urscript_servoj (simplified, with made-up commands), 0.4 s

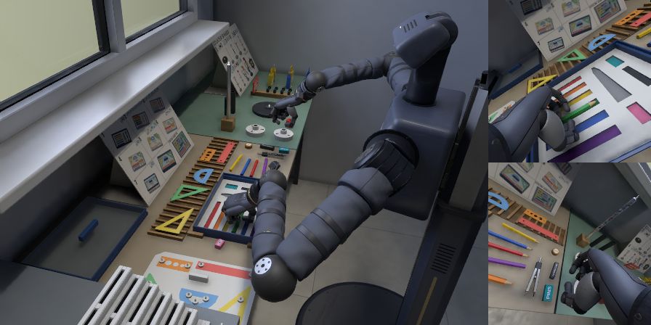R joints 94 69 -101 120 -125 62 -118, 521 -280 112, 1 0 -100, 100 -1 1, 8, tips 17 31 107, 18 64 108, 6 44 74, -10 40 66, -22 39 60. L joints 34 53 -58 131 21 -83 83, 446 181 4, 4 -15 -99, -97 -23 0, 8, tips 18 -30 105, 19 -62 107, 6 -44 64, -10 -42 58, -22 -41 52. Torso joints 556. Base. Camera -28 1054 816, 40 -75 -52, -87 -49 3
right: servoj([1.6455, 1.1960, -1.7566, 2.1013, -2.1739, 1.0908, -2.0575])
right: rq_move(234)
right: set_thumb([0.017, 0.031, 0.107])
right: set_index([0.018, 0.064, 0.108])
right: set_middle([0.006, 0.044, 0.074])
right: set_ring([-0.010, 0.040, 0.066])
right: set_little([-0.022, 0.039, 0.060])
left: servoj([0.5951, 0.9281, -1.0208, 2.2930, 0.3676, -1.4423, 1.4526])
left: rq_move(233)
left: set_thumb([0.018, -0.030, 0.105])
left: set_index([0.019, -0.062, 0.107])
left: set_middle([0.006, -0.044, 0.064])
left: set_ring([-0.010, -0.042, 0.058])
left: set_little([-0.022, -0.041, 0.052])
set_torso([0.556])
set_base([0.000, 0.000, 0.0000])

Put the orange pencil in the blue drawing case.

right: servoj([1.6453, 1.1964, -1.7568, 2.1005, -2.1734, 1.0898, -2.0585])
right: rq_move(233)
right: set_index([0.018, 0.063, 0.108])
right: set_little([-0.021, 0.038, 0.059])
left: servoj([0.6378, 0.8914, -1.0047, 2.3237, 0.3951, -1.5243, 1.4476])
left: rq_move(234)
left: set_thumb([0.018, -0.030, 0.106])
left: set_index([0.018, -0.063, 0.107])
left: set_middle([0.006, -0.043, 0.070])
left: set_ring([-0.010, -0.042, 0.060])
left: set_little([-0.021, -0.039, 0.055])
